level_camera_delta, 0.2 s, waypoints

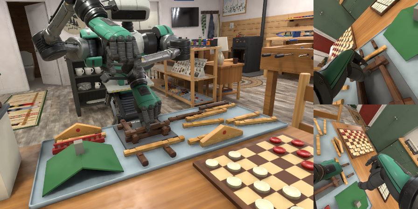R -90 81 532, 1 100 0, 85 -1 -52, 41, tips 15 8 125, 15 85 126, 7 44 74, -10 40 66, -21 39 59. L -53 284 618, 3 100 3, -46 -1 89, 6, tips 16 -31 124, 16 -60 126, 7 -45 63, -10 -43 56, -22 -41 51. Base. Camera 340, -2 32 95, 100 6 0

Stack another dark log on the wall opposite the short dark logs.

R500500499500500500499t500500500i499499500m500500499r500500500l500500500 L500501501501500500494t501491498i501508498m500500500r500500500l501501501 B500500500
